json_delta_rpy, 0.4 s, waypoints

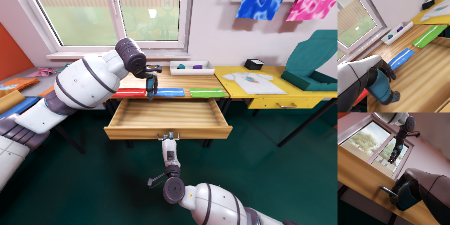R 641 4 678, 85 0 -52, 52 0 85, 0, tips 21 52 151, 30 65 153, 6 63 152. L 793 91 882, -1 1 -100, -99 17 1, 40, tips 22 -28 153, 30 -88 155, 6 -88 154. Base. Head 0 42. Camera 267 0 1220, 74 0 -67, 0 -100 0

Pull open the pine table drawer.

{"right": {"position": {"x": -14.3, "y": 2.0, "z": 6.1}, "rotation": {"roll": 0.0, "pitch": -0.3, "yaw": 0.2}, "thumb": {"thumb_x": 4.0, "thumb_y": 27.9, "thumb_z": -13.4}, "index": {"index_x": -1.3, "index_y": -20.7, "index_z": -10.2}, "middle": {"middle_x": 0.6, "middle_y": -4.4, "middle_z": -2.6}}, "left": {"position": {"x": -1.1, "y": 0.3, "z": 1.1}, "rotation": {"roll": 0.0, "pitch": -0.1, "yaw": 0.0}, "thumb": {"thumb_x": 0.1, "thumb_y": -0.1, "thumb_z": 0.0}, "index": {"index_x": 0.2, "index_y": -0.4, "index_z": -0.2}, "middle": {"middle_x": -0.2, "middle_y": -0.4, "middle_z": 0.0}}, "base": {"forward": 0.0, "left": -0.1, "turn_left": 0.0}}
